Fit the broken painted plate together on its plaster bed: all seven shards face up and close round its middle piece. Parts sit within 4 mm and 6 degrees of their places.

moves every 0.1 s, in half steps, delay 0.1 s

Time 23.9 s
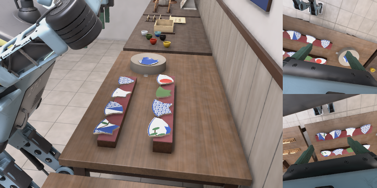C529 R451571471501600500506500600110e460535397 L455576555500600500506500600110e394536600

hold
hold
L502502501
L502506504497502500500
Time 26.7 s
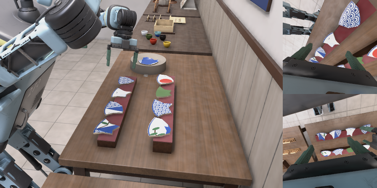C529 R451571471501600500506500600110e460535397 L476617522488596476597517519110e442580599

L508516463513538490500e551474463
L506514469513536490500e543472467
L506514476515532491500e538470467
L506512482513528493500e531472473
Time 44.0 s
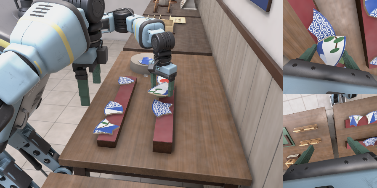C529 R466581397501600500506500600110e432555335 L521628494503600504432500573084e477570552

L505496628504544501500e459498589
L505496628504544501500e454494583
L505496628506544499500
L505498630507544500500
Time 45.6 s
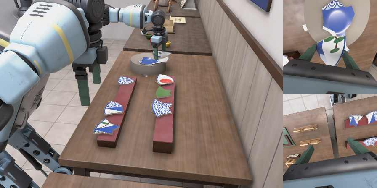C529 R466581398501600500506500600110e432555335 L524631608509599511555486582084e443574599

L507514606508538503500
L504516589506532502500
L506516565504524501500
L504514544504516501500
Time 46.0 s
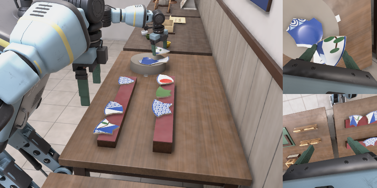C529 R466581398501600500506500600110e432555335 L524634626510599512572485568084e445576597

L504510521
L501506508
hold
hold
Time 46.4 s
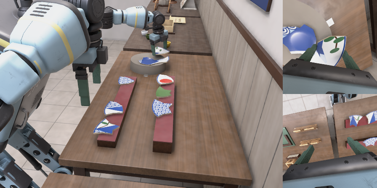C529 R466581398501600500506500600110e432555335 L525636631510599513575484564084e448577595

L501500498
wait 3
L500508500
L500514500498500499500
L502520501
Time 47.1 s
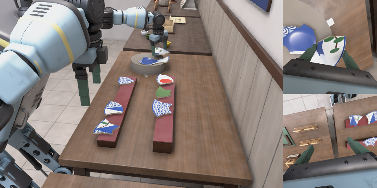C529 R466581398501600500506500600110e432555335 L525638631511599512575484564084e448578595

L502520501498500499500
L500518500
L500510500
L500506500
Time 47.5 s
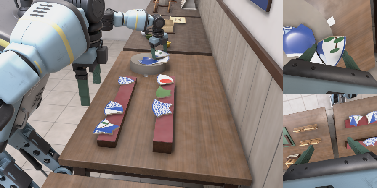C529 R466581398501600500506500600110e432555335 L525642631511599512575484564084e449580595

L500504500500500500510
L500500500500500500508
hold
hold
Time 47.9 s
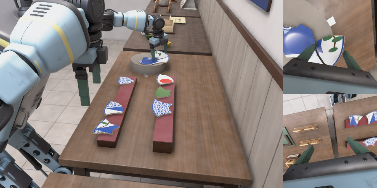C529 R466581398501600500506500600110e432555335 L525642631511599512575484564092e449580594

hold
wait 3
L489496491
L481492485
L483492487
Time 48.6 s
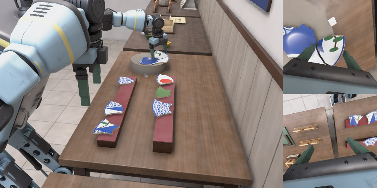C529 R466581398501600500506500600110e432555335 L523641629511599512575484564092e445579597

L489496491
L494500495
L497500498
L499498502
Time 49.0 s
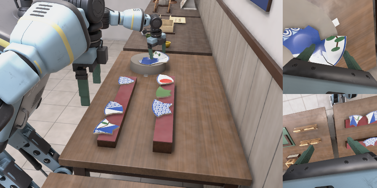C529 R466581398501600500506500600110e432555335 L522641628511599512575483564093e443579599

L502498504
L503498502
hold
hold
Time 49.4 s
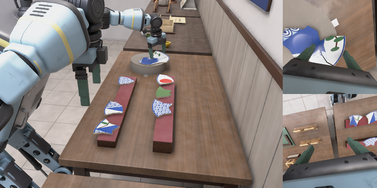C529 R466581397501600500506500600110e432555335 L522640629511599512575484564092e444579598

hold
hold
L499486492500498500500
L494472478498492499500
L483464447496482499500
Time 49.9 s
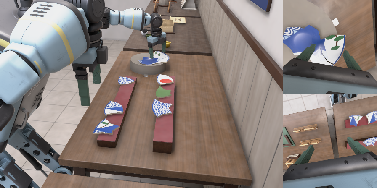C529 R466581398501600500506500600110e432555335 L522637626511599512573484566092e442578599

L474464416496472499518e462480523
L468468394496466499500e461482521
L464476383493462500500e467488517
L463482378493460500500
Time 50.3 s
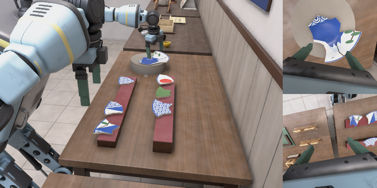C529 R466581397501600500506500600110e432555335 L516631606510599511556486582110e434574604

L461490377493460500500
L461490377493460500500
L461494377492460501500
L463496375493460500500
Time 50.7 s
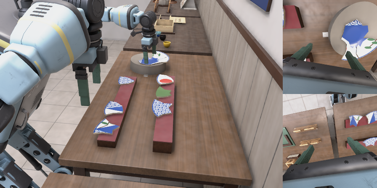C529 R466581398501600500506500600110e432555335 L508628580507599509529489595110e433574604

L463498375494460501500e529490485
L461498377493460502500e536486480
L463498375493460502500e541488476
L463502375494458501500e549490469
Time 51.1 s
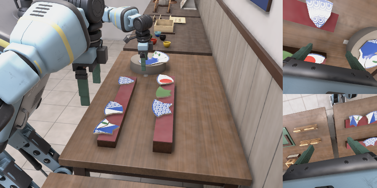C529 R466581398501600500506500600110e432555335 L500628553505600508500492600110e440572600

L461502377494458501500
L461504377494460501500
L463504378496460502500
L463504378496460502500e570488433
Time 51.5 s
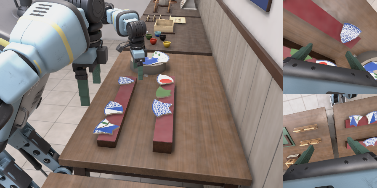C529 R466581398501600499506501600110e432555335 L493628527503600507471495595110e454571590

L463504378496458502500
L462504379496458502500
L462504379496460502500
L462508379496460502500e557494403
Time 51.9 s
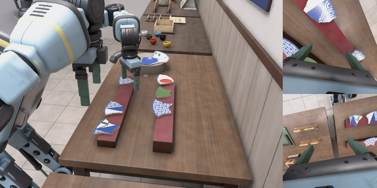C529 R466581398501600499506500600110e432555335 L485629501500600505444496583110e468570572

L464508379496458502500e552494394
L464510379497458500500e545498393
L464510379499460502500e538506385
L463512381498460503500e528506385
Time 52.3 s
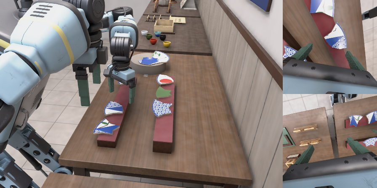C529 R466581397501600499506501600110e432555335 L478631474498600504422496562110e478569549

L464514386498462503500
L469516400499466502500
L475516415499472502500
L482516438497480500500
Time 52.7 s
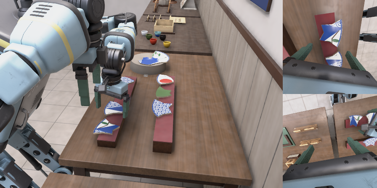C529 R466581397501600499506500600110e432555335 L471634452495600503409495541110e481572527

L489516459498486499500
L496512479500492500500
L499506492
L498502499
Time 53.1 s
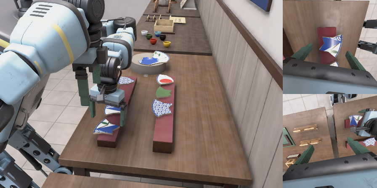C529 R466581397501600499506500600110e432555335 L469637447495600502406495534110e481573521

hold
hold
hold
L502514497
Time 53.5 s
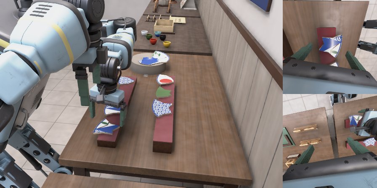C529 R466581397501600500506500600110e432555335 L469637447495600502406495534110e481574521

L504528495
L502536497500498500500e499512494
L501534498
L501528498
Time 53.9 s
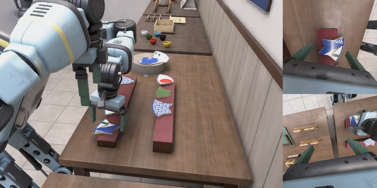C529 R466581398501600500506500600110e432555335 L470643446495600502406495534110e480576520

L501522498
L503512500
hold
L506502499
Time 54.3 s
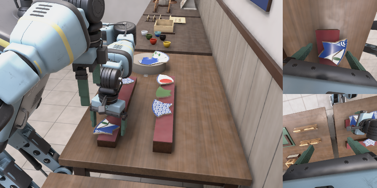C529 R466581397501600500506500600110e432555335 L470647446495600502406495534110e480578520

L511500496498500499460
L510500497498500499460
L504500498500500500460
L503500500500500500469
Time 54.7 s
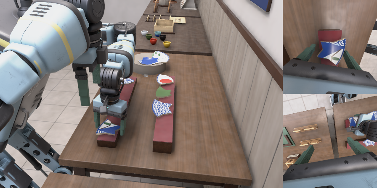C529 R466581398501600500506500600110e432555335 L472647445495600501406495534077e480578520

hold
L500500500
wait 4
L501488508500502500500
L504474521500504500500
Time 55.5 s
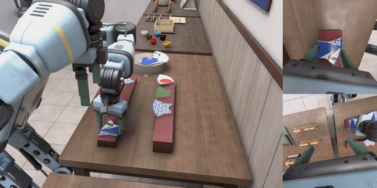C529 R466581397501600500506500600110e432555335 L472647445495600501406495534072e480578520

L509464550501508498500
L515464579503514500500
L519466603503520500500e496472603
L521470620503522500500e488474614
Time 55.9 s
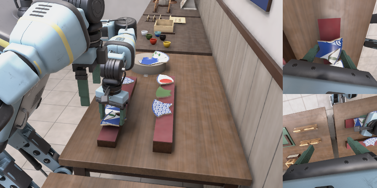C529 R466581397501600500506500600110e432555335 L474640458496600502409496541072e480573536

L522476628503524500500e477482621
L524480630503524500500e466484623
L525482631503524500500
L524486632504524501500
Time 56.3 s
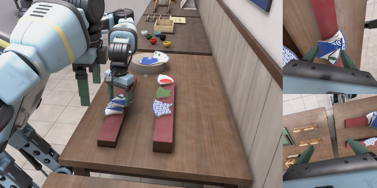C529 R466581398501600500506500600110e432555335 L479634485498600504418496557072e473570562

L524490632504524501500
L525490631504524501500
L525490631503524500500e421500599
L524490632503526500500e417500588
